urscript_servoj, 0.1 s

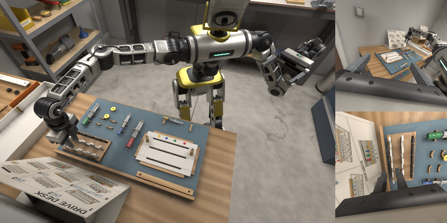R joints -15 98 9 59 -84 87 83, 325 -689 138, 2 -7 -100, -92 38 -4, 24. L joints 24 28 26 144 -74 89 -5, 299 147 326, 34 -92 -17, -94 -34 0, 110. Torso joints 356. Base. Camera 737 -377 771, -60 12 -79, 20 98 -1
servoj([-0.2539, 1.7059, 0.1646, 1.0297, -1.4616, 1.5123, 1.4504]) # right
rq_move(199) # right
servoj([0.4205, 0.4974, 0.4571, 2.5101, -1.2930, 1.5481, -0.0807]) # left
rq_move(0) # left
set_torso([0.356])
set_base([0.000, 0.000, 0.0000])

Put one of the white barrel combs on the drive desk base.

servoj([-0.5217, 1.8088, 0.1751, 0.8475, -1.1853, 1.4405, 1.4119]) # right
servoj([0.4221, 0.4983, 0.4560, 2.5086, -1.2928, 1.5478, -0.0802]) # left
set_base([0.000, 0.000, -0.0001])
